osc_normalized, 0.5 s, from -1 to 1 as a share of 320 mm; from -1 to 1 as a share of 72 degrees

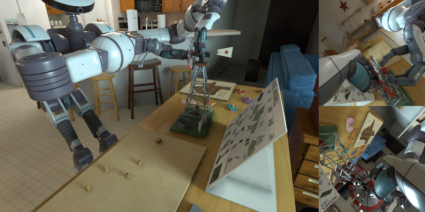R 661 249 327, 98 22 1, -20 94 -28, 36, tips 21 30 153, 34 85 155, 9 86 154. L 723 261 339, 2 -6 -100, -21 98 -6, 21, tips 22 -36 153, 30 -77 155, 6 -78 155. Camera 1108 -537 491, -56 71 -44, 79 61 -2

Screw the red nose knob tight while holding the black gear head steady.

[-0.002, 0.001, -0.006, -0.748, -0.168, 0.003, 0.41, 0.000, 0.000, 0.000, 0.000, 0.000, 0.000, 0.000, 0.000, 0.000, 0.000, 0.000, 0.000, 0.000, 0.000, 0.000, 0.90, 0.000, 0.000, 0.000, 0.000, 0.000, 0.000, 0.000, 0.000, 0.000]
